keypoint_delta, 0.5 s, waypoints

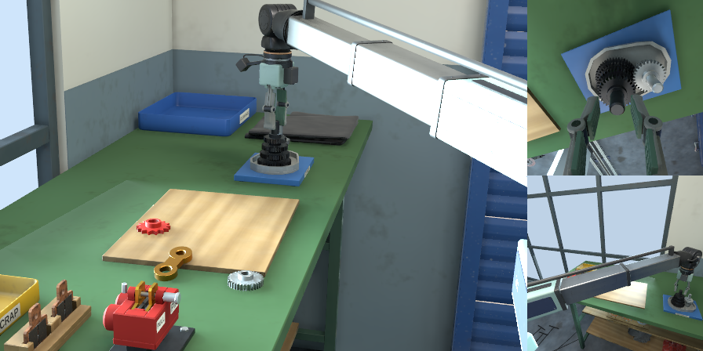R 36 402 1747, 0 100 0, 51 0 86, 38. Base. Camera 1350, 1 29 96, 100 -2 0

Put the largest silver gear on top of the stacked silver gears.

R490481387497500496502500504 B500500500
